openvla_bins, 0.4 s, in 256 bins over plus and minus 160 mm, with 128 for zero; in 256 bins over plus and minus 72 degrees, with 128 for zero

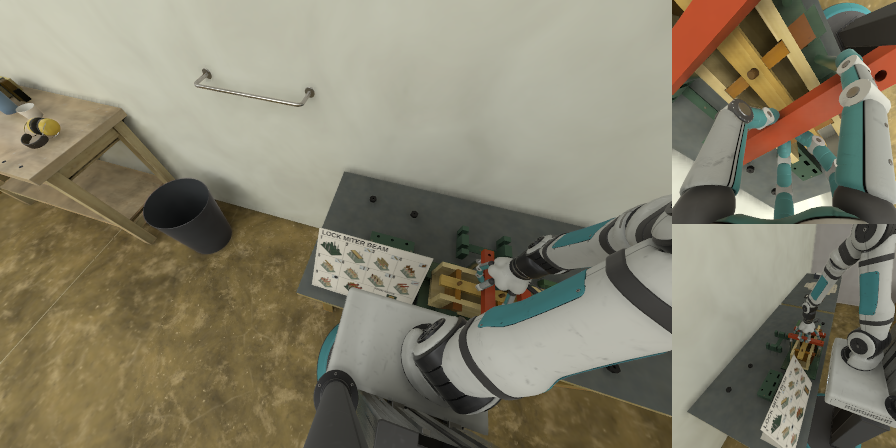R 486 195 727, 1 50 86, -95 -26 16, 28, tips 0 -23 145, 89 -29 145, 12 18 145, -13 18 145, -91 -30 145. Base. Camera 950, 0 -50 -86

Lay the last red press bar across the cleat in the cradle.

128 132 135 128 128 128 21 128 128 128 128 128 128 128 128 128 128 128 128 128 128 128 128 128 128
